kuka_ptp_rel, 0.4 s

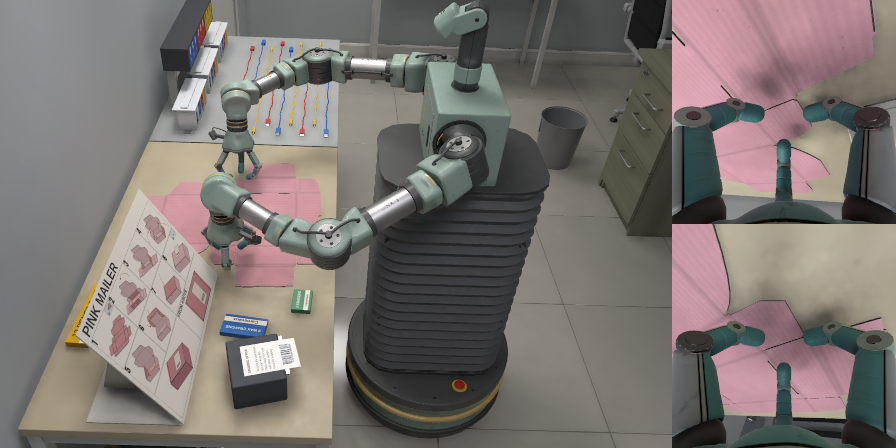R joints 86 20 -94 62 -109 91 -19, 619 -98 23, -1 20 -98, -84 -54 -10, 47, tips 0 -31 133, 28 16 133, -27 16 133. L joints 69 34 -58 72 -142 116 86, 600 237 24, 1 -21 -98, -6 98 -21, 47, tips 0 31 133, 27 -16 132, -27 -16 132. Torso joints 289. Base. Camera 339 1412 1105, 0 -77 -64, -100 -2 3

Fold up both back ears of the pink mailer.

R: PTP_REL {A1 -1.20, A2 0.13, A3 1.55, A4 1.11, A5 0.32, A6 -2.36, A7 1.52}
L: PTP_REL {A1 -1.33, A2 -0.51, A3 1.49, A4 0.94, A5 0.66, A6 -1.63, A7 1.44}
L: GRIP(47.5)
